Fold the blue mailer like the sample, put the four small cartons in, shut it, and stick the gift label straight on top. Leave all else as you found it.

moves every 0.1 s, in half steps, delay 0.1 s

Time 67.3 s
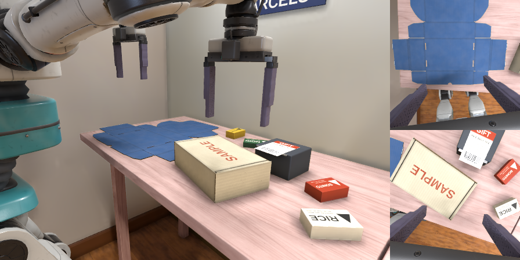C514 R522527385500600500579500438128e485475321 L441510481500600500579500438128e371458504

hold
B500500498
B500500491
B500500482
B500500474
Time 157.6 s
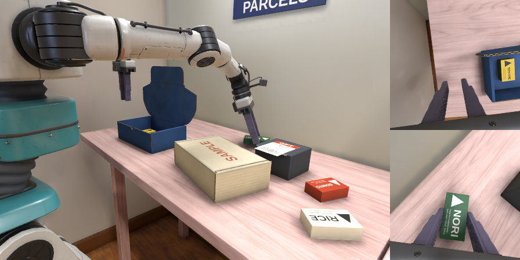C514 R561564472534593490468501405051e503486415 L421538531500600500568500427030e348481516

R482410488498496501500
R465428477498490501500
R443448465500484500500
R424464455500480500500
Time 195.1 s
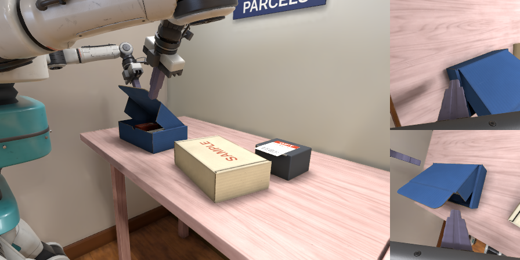C514 R465522446469581549562556446000e500471339 L441543525531589466550454427000e355492511

hold
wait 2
R500502500
hold
hold
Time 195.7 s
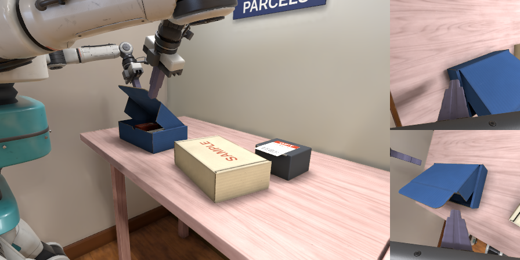C514 R465522446469581550562557446000e500472339 L441543525532589467551455426000e355492511

R489456511e496474512 L517500484499504498540
R475418523 L535498469500508496540
R453438544 L541498462500510496540
R438476566 L541498462500510494540e524494495
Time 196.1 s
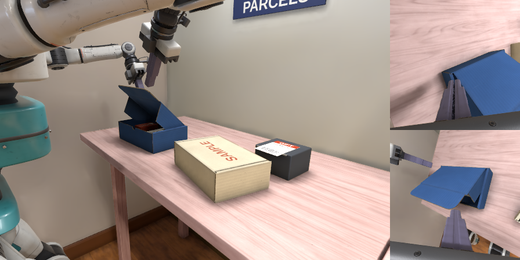C514 R461511450469581550562557446000e499467342 L446542521532588466547454424013e357492510

R432496579 L544498463502510493540e521496494
R429502580 L542496464502510493540
R427504581e473474595 L541496462500510494540
R427506581e466476593 L542496464500508494540
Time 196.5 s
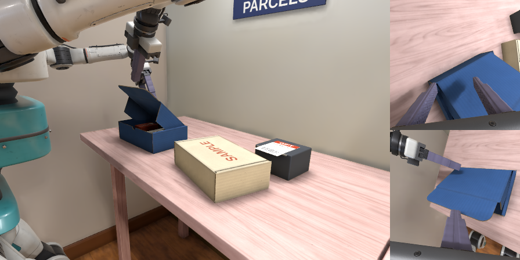C514 R446510467469581549562556446000e497461362 L455542512533587464538452421093e363492508

R432516577 L542498464500508494523
R441528569 L542498464502510493500
R465522542 L541498462502510495500
L537500464500508496500
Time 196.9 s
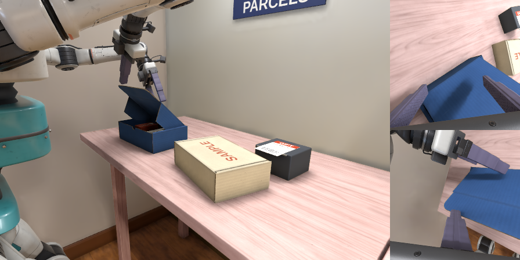C514 R432515482469582549562556446000e489458382 L465541504535586462530451418126e370492506

R502500499 L528510474500506496500
L516522485499504496500
L504532494497502497500
L500532496
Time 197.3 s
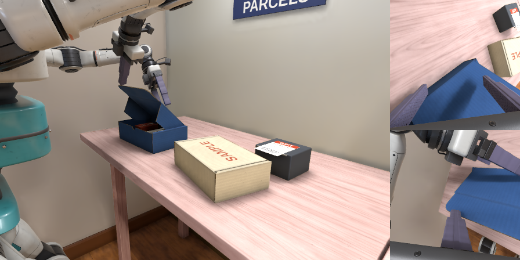C514 R431515483469581550562557446000e488458383 L470545499535584460525450417126e375494503

L499520498499500498500
L500506500
hold
hold
R486540486 L497520499
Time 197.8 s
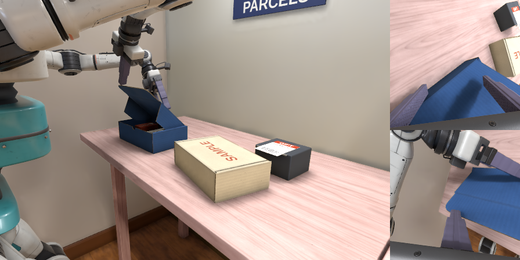C514 R432515483469581550562557446000e488458383 L470548499536584459525449417126e374497503

R472576472e504508499 L496538495
R471584471 L495536498510500509500
R477576475 L492526501518500519500e519478494
R480576478 L492520501521500522500
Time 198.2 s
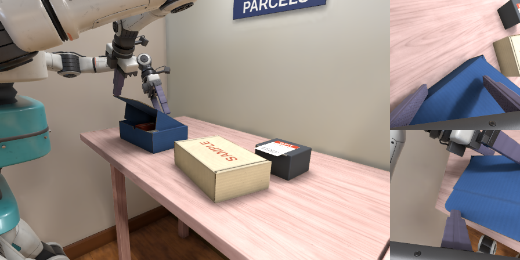C514 R426527478469581550562557446000e489460383 L469553498534586462525452416126e374499503

R483576483 L493516503522500523500
R487576488 L493516503522500523500
R489574489e498526518 L493518503521500522500
R495564493e498524516 L494516502515498516500
